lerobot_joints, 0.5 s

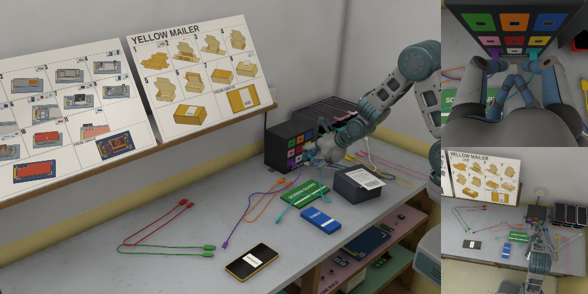R joints 3 -15 26 130 0 -17 135, 684 82 65, 64 13 -76, -39 -80 -46, 22, tips 0 -31 158, 31 0 157, 0 10 156, -9 0 156. Torso joints 578. Base. Camera -368 1014 854, 78 -41 -47, -47 -88 -1
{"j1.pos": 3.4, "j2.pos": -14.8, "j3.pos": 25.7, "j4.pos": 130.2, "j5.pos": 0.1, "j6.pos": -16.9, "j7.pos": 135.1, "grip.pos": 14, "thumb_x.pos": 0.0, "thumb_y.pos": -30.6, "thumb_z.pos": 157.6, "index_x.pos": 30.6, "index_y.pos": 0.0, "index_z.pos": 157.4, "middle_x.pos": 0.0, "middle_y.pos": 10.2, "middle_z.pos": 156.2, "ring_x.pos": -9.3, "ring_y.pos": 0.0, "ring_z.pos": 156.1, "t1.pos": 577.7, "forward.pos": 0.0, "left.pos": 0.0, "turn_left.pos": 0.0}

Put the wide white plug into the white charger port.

{"j1.pos": 3.3, "j2.pos": -14.7, "j3.pos": 26.5, "j4.pos": 129.8, "j5.pos": 0.1, "j6.pos": -17.3, "j7.pos": 135.0, "grip.pos": 4, "thumb_x.pos": 0.0, "thumb_y.pos": -30.6, "thumb_z.pos": 157.5, "index_x.pos": 30.7, "index_y.pos": 0.0, "index_z.pos": 157.4, "middle_x.pos": 0.0, "middle_y.pos": -8.7, "middle_z.pos": 144.3, "ring_x.pos": 8.5, "ring_y.pos": 0.0, "ring_z.pos": 144.3, "t1.pos": 577.8, "forward.pos": 0.0, "left.pos": 0.0, "turn_left.pos": 0.0}
